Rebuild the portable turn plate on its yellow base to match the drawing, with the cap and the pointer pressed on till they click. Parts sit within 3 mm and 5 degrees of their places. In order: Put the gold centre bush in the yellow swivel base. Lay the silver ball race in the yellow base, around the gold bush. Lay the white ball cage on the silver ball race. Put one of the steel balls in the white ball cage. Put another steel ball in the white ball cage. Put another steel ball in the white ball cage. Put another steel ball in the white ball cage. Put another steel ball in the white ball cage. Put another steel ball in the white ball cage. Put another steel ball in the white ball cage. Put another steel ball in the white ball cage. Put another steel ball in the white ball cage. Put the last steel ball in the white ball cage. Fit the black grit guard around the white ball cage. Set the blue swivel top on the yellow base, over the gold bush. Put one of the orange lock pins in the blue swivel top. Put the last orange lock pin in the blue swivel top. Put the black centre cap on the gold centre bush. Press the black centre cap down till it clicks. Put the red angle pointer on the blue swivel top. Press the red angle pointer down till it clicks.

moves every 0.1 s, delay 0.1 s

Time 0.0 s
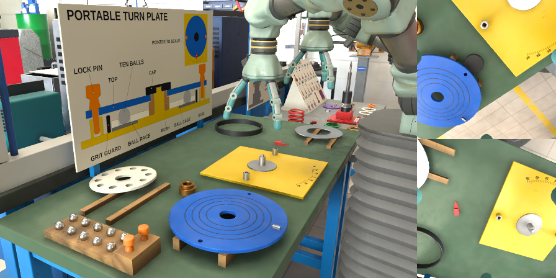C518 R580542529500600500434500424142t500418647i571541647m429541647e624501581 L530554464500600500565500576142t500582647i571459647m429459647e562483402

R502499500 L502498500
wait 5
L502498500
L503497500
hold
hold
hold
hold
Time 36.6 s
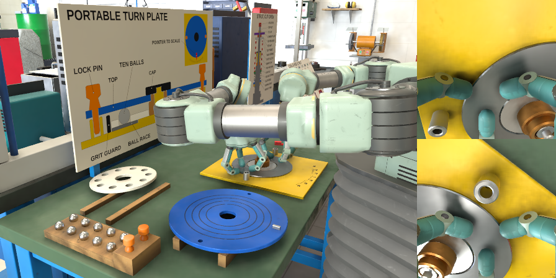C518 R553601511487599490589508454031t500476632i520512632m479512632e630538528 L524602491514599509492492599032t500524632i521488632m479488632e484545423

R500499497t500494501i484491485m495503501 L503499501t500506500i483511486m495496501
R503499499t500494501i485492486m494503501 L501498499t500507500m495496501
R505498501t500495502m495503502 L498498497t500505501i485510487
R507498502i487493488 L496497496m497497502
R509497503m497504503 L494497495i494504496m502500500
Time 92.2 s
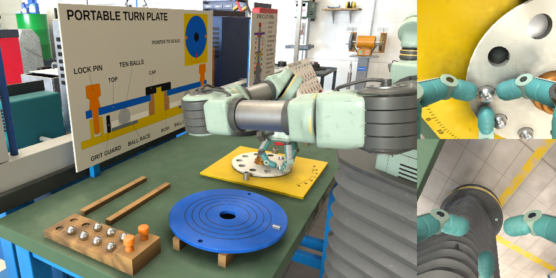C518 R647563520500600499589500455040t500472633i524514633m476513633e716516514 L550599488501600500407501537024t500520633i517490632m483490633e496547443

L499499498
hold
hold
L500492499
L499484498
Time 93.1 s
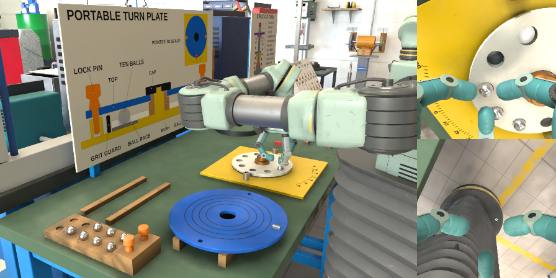C518 R647563520500600499589500455040t500472633i524514633m476513633e716516514 L545591485501600500407501536024t500520633i517490632m483490633e492541439

L445494462500496500500
L441497459500496500500
L440498459500496500500
L440499459500495500500
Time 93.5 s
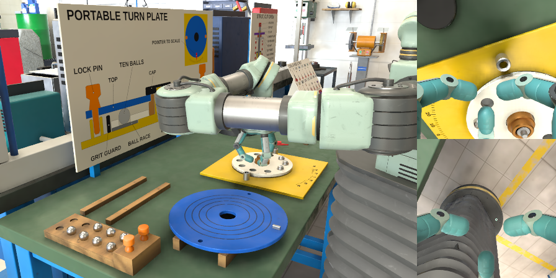C518 R647563520500600499589500455040t500472633i524514633m476513633e716516514 L529590475501600501405501533024t500520633i517490632m483490633e484540424

L441499459499495501500
L441499459499495501500
L440499459500496501500
L440499459500496500500
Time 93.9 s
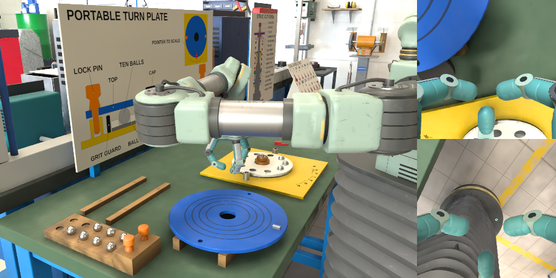C518 R647563520500600499589500455040t500472633i524514633m476513633e716516514 L508590461501600500404501527024t500520633i517490632m483490633e477538397

L440499458500496500500
L441499458500495500500
L441499459500495501500
L441499459500495501500
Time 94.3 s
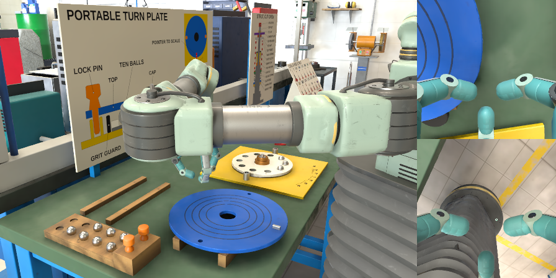C518 R646562519500600500589500455040t500472633i524514633m476513633e716516514 L491590449501600500403501523024t500520633i517490632m483490633e477537382

L440498459500496501500
L440498459500496500500
L441498459500495500500
L441499459500495501500
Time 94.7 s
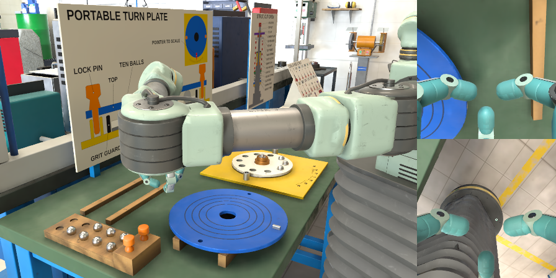C518 R646562519500600500589500455040t500472633i524514633m476513633e715516514 L469590435501600501402501517024t500520633i517490632m483490633e480536365

L441499459499495501500
L441499459499496501500
L441499459500496501500
L442499460500496501500
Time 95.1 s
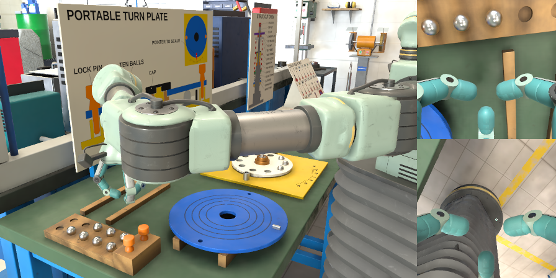C518 R646562519500600500589500455040t500472633i524514633m476513633e715516514 L452590424501600500401501513024t500520633i517490632m483490633e481536361

L446499462500496501500
L451500465500496501500
L463503473500497501500
L474506481
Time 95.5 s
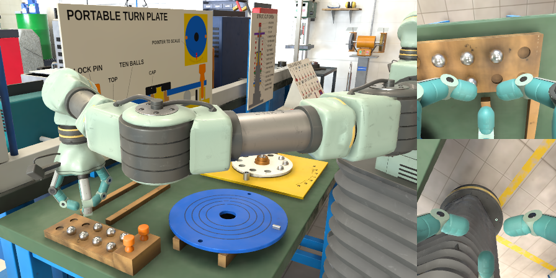C518 R646562519500600500589500455040t500472633i524514633m476513633e715516514 L434590412501600501400501509024t500520633i517490632m483490633e481536360

L487506490
L495503495499499501500
L499500498
hold
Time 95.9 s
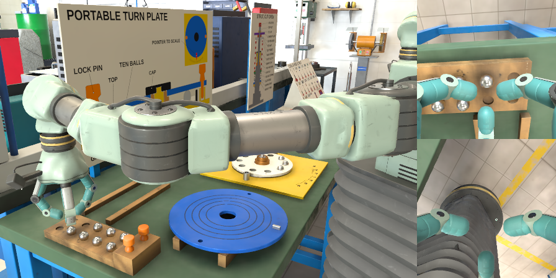C518 R646562519500600500589500455040t500472633i524514633m476513633e715516514 L429592409501600500400501507024t500520633i517490632m483490633e481536361

L501498500500500500500
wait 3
L502503500
L502508500
L502516500
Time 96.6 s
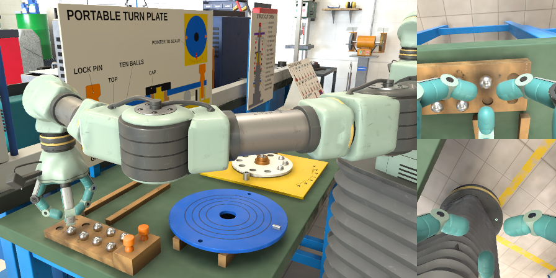C518 R646562519500600500589500455040t500472633i524514633m476513633e715516514 L429593409501600500400501507024t500520633i517490632m483490633e481536361

L502520500
L502520501
L502516500
L502510500
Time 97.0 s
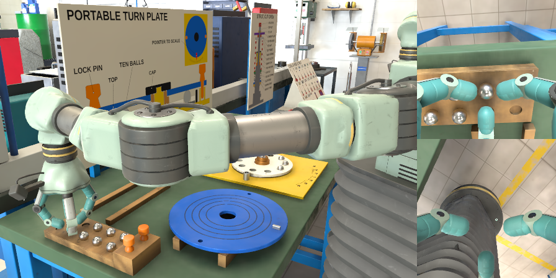C518 R646562519500600500589500455040t500472633i524514633m476513633e715516514 L429598409501600500400501507024t500520633i517490632m483490633e481538361

hold
hold
Lt500496500i497502500m503502500
Lt500495500i496502500m504503500
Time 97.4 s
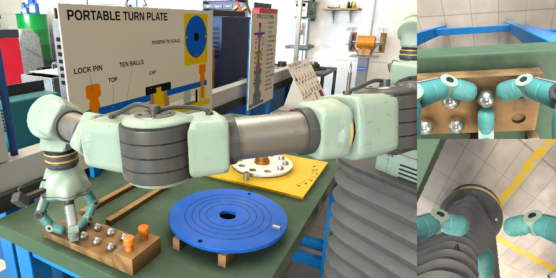C518 R646562519500600500589500455040t500472633i524514633m476513633e715516514 L429601409501600500400501507023t500520633i517490632m483490633e481538361

Lm504503500
Lt500499500i496502500m504503500
Lt500501500i499500500m501500500
Lt500499499i497502498m503501498
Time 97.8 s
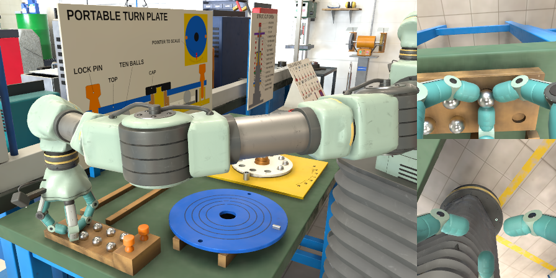C518 R646562519500600500589500455040t500472633i524514633m476513633e715516514 L429601409501600500400501507016t500516633i514492633m486492633e481538361

Lt500496497i495503496m505503496
Lt500495497i493504495m507504495
hold
hold
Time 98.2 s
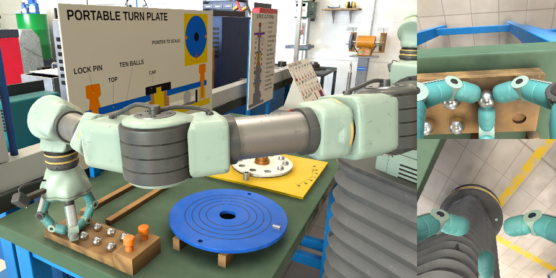C518 R646562519500600500589500455040t500472633i524514633m476513633e715516514 L429601409501600500400501507014t500516632i513492632m487493632e481538361

Li494503497m506503497
L501498500
L502498500
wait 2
L502498500
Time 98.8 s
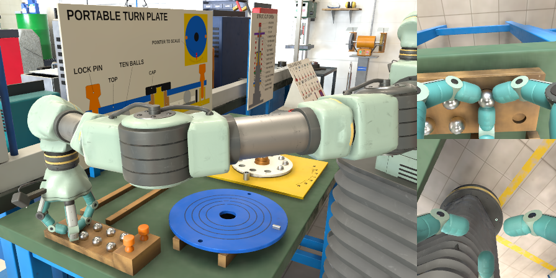C518 R646562519500600500589500455040t500472633i524514633m476513633e715516514 L429601409501600500400501507014t500516632i513493632m487493632e481538361

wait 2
L502491500
L502483501
L505471502
L510463506i495504496
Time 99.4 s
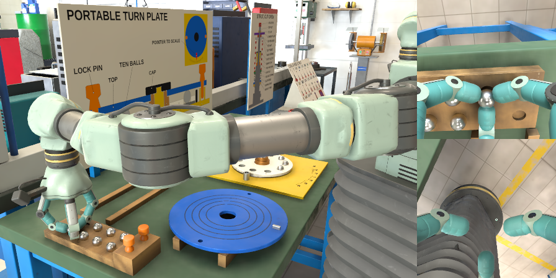C518 R646562519500600500589500455040t500472633i524514633m476513633e715516514 L430600409501600500400501507014t500516632i513493632m487493632e481538361

L526468516
L542479528
L554490536
L560495540
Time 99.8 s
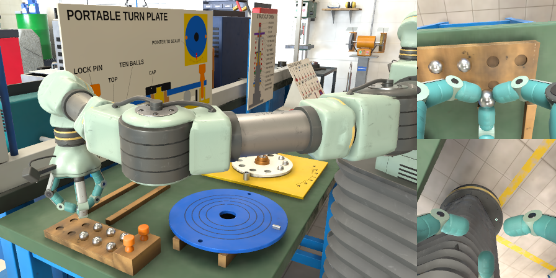C518 R646562519500600500589500455040t500472633i524514633m476513633e715516514 L436590414500600500400500507014t500516632i513493632m488493632e481536360

L562497540
Re499501501 L563498540e496498513
L562498541
L562498541
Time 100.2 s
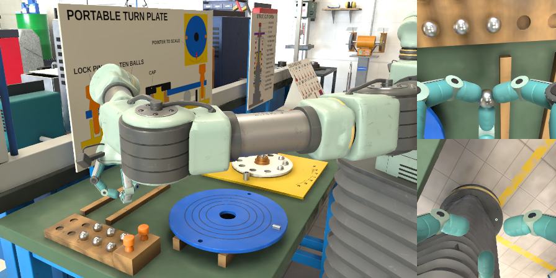C518 R646562519500600500589500455040t500472633i524514633m476513633e715516514 L455589427500600500400500507014t500516632i513493632m488493632e481536361

L562499541
L562499540
L562499540
L562498540
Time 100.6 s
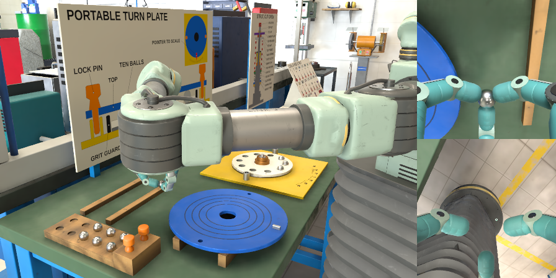C518 R646562520500600500589500455040t500472633i524514633m476513633e715516514 L477589442500600500400500507014t500516632i513493632m488493632e478536373

L562499540
L562499541
L562499541m505504496
L562499540
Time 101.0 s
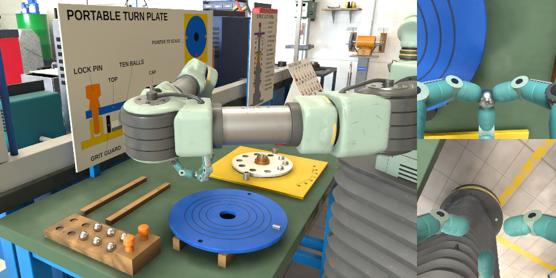C518 R646562520500600500589500455040t500472633i524514633m476513633e715516514 L494589453500600500400500507014t500516632i513493632m488493632e477538385

L562498540e507503567
L562498540
L562498540
L561499540
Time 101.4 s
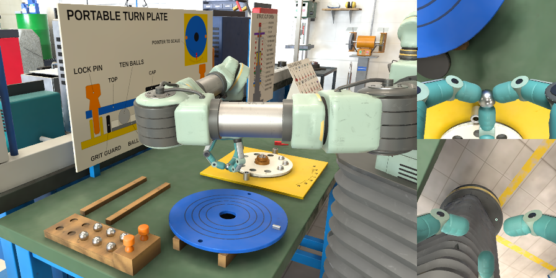C518 R646562520500600500589500455040t500472633i524514633m476513633e715516514 L514589466500600500400500507014t500516632i513493632m487493632e478539406

L560500540
L557502538
L545512528
L530522518
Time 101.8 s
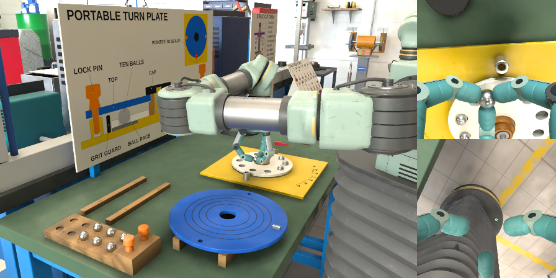C518 R647563520500600500589500455040t500472633i524514633m476513633e715516514 L535590481500600500400500507014t500516632i513493632m487493632e488541432

L515525508
L506522502t500497498i496503497m504503497
L501514500t500499499i498501499m501501499
Lt500501500i501500500m499500500
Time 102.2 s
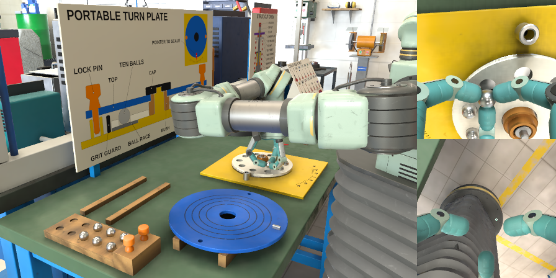C518 R647563520500600499589500455040t500472633i524514633m476513633e716516514 L541597484500600500400500507014t500516632i513493632m487493632e491547436

Lt500502500i502499500m498499500
L500499499t500503500i503498500m498498500
hold
Lm497498500
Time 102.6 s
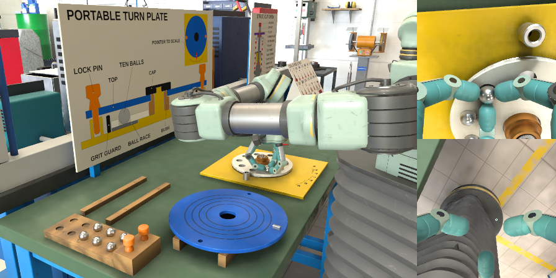C518 R647563520500600500589500455040t500472633i524514633m476513633e716516514 L541599484500600500400500507019t500518632i515492632m485492632e491547435

hold
Li501499500
hold
Lt500500501
Li500499501m500499501
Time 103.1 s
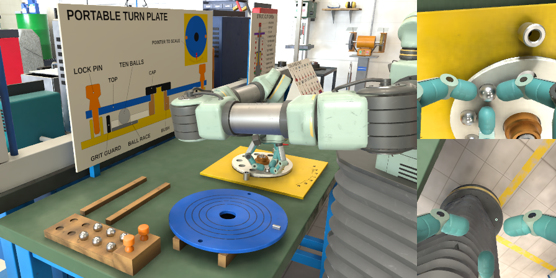C518 R647563520500600499589500455040t500472633i524514633m476513633e716516514 L541599484500600500400500507024t500520633i518490632m483490632e491547435

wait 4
L499499498
hold
hold
hold
L499499499
hold
hold
L499492498
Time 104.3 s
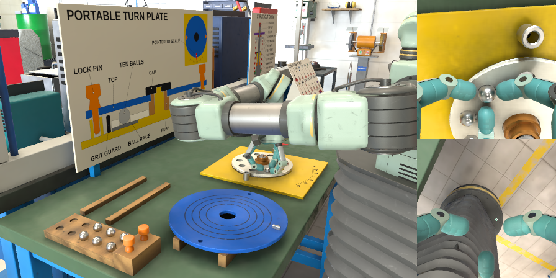C518 R647563520500600499589500455040t500472633i524514633m476513633e716516514 L541599484500600500400500507024t500520633i517490633m483489633e490547435

L497484497
L490475492
L481472485500499500500
L467478474
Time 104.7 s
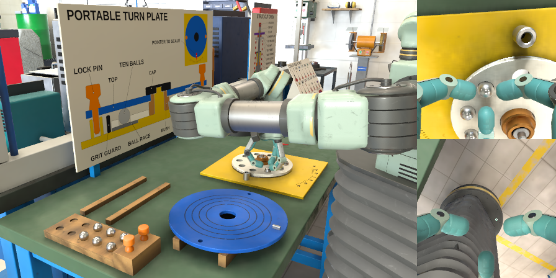C518 R647563520500600499589500455040t500472633i524514633m476513633e716516514 L539594483500600500400500507024t500520633i517490633m483489633e488543433

L454487465500498500500
L446494459
L443497456500498500500
L442498456
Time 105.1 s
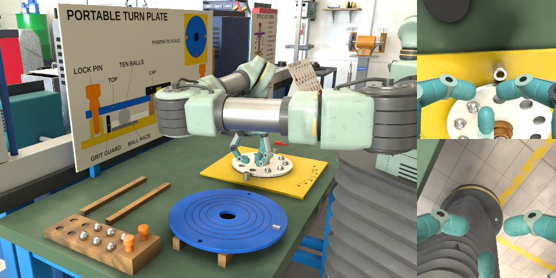C518 R647563520500600499589500455040t500472633i524514633m476513633e716516514 L527590475500600500400500506024t500520633i517490633m483489633e483540420

L442499456500498500500
L442499456
L443499456500498500500
L442499455
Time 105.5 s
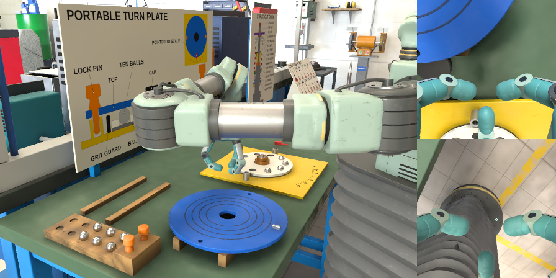C518 R647563520500600500589500455040t500472633i524514633m476513633e716516514 L506590459501600501400501504024t500520633i517490633m483489633e477538392

L442499455500498501500
L442499456500498501500
L443499456
L443499456500498500500
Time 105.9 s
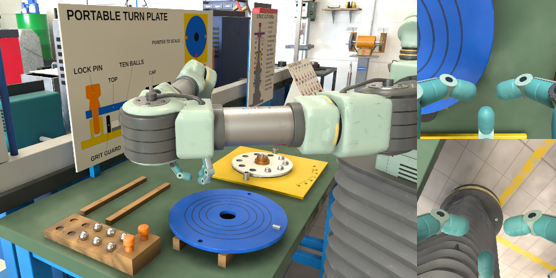C518 R646562519500600500589500455040t500472633i524514633m476513633e716516514 L489590447501600501400501502024t500520633i517489633m483489633e477537377

L443499456500498500500
L443498456
L442498456499498501500
L442498456499498501500
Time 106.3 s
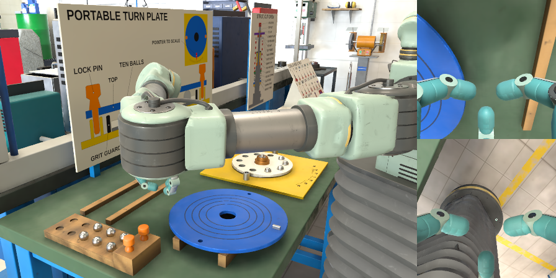C518 R646562519500600500589500455040t500472633i524514633m476513633e715516514 L470590434501600501400501500024t500520633i517489633m483489633e480536363

L443499457
L447500459500498501500
L453501463
L464504471
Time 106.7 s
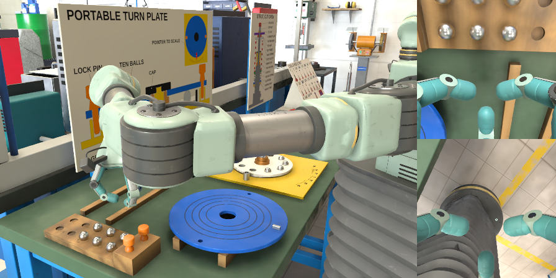C518 R646562519500600500589500455040t500472633i524514633m476513633e715516514 L452590420501600500400501498024t500520633i517489633m483489633e482536357

L475506480500499501500
L487505489
L494503495
hold
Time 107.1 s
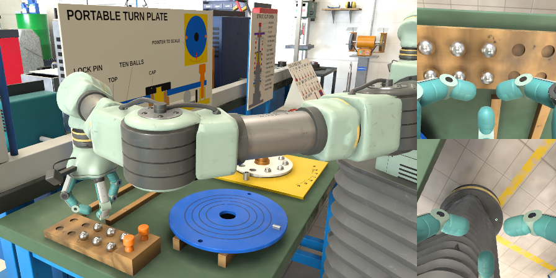C518 R646562519500600500589500455040t500472633i524514633m476513633e715516514 L441592413501600501400501497024t500520633i517489633m483489633e483536355

hold
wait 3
L502498500
L503498500
hold
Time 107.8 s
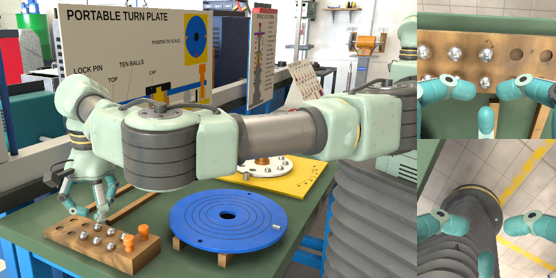C518 R646562519500600500589500455040t500472633i524514633m476513633e715516514 L441592412500600500400500497024t500520633i517489633m483489633e483536355

hold
hold
L501503500
L501508500
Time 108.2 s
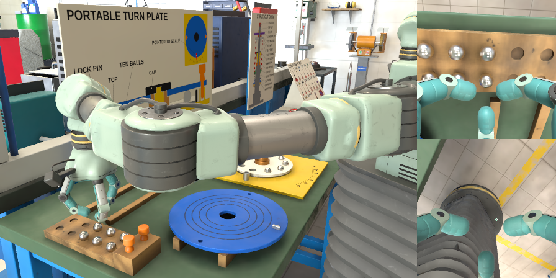C518 R646562519500600500589500455040t500472633i524514633m476513633e715516514 L441592412500600500400500497024t500520633i517489633m483489633e483536355

L501515499
L501519499
L501519499
L502516499
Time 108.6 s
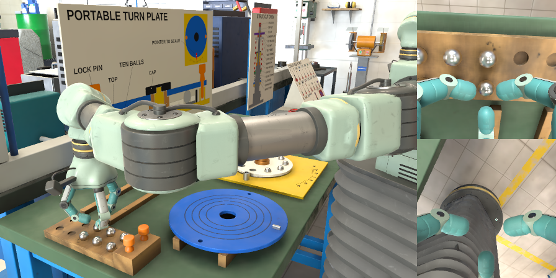C518 R646562519500600500589500455040t500472633i524514633m476513633e715516514 L441597412500600500400500497024t500520633i517489633m483489633e483536355

hold
L502504500
hold
Lt500496500i496503500m504503500
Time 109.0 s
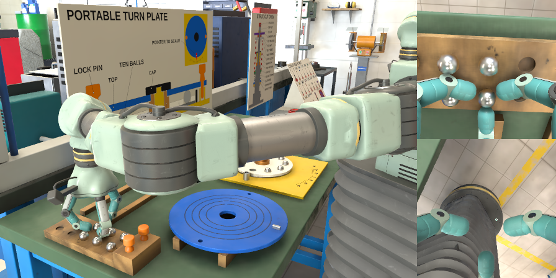C518 R646562519500600500589500455040t500472633i524514633m476513633e715516514 L442601412500600500400500497024t500520633i517490633m483489633e483537355

Lt500495500
Lt500495500i495503500m505503500
Lt500498500i495503500m505503500
Lt500500499i498501499m502501499
Lt500498497i496502496m504502496
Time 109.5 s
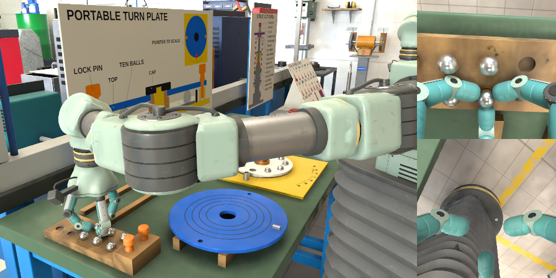C518 R646562519500600500589500455040t500472633i524514633m476513633e715516514 L442601412500600500400500497015t500516633i514492633m486492634e483537355

Lt500495496i493503494m506504494
Li493504495m507504495
hold
L501498499
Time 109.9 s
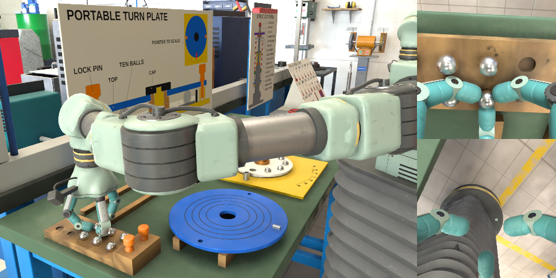C518 R646562519500600500589500455040t500472633i524514633m476513633e715516514 L441601412500600500400500497014t500515632i513493632m487493632e483537355

hold
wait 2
L501492500
L502484500
L503472502
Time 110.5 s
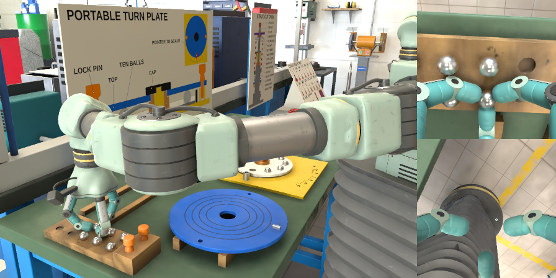C518 R646562519500600500589500455040t500472633i524514633m476513633e715516514 L441601412500600500400500497014t500516632i513493632m487493632e483537355

L508465505500501500500
L522469517500503500500
L536478530500505500500
L548488539500506500500
